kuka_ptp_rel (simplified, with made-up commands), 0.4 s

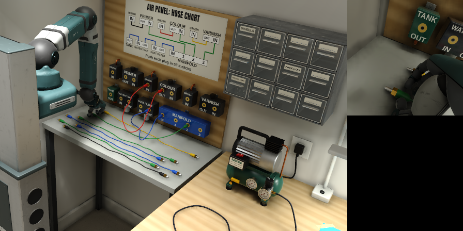R joints -20 71 110 -43 35, 523 204 3, 4 38 -92, 99 -12 0, 11, tips 17 28 106, 18 66 108, 7 43 74. Torso joints 770. Camera -746 -1068 897, 77 47 -43, 56 -82 10

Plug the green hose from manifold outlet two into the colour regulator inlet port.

PTP_REL {A1 -0.05, A2 0.96, A3 -0.87, A4 -0.09, A5 0.03}
GRIP(9.9)
SET_thumb({thumb_x 0.0, thumb_y 2.6, thumb_z 0.0})
SET_index({index_x 0.0, index_y -2.5, index_z 0.0})
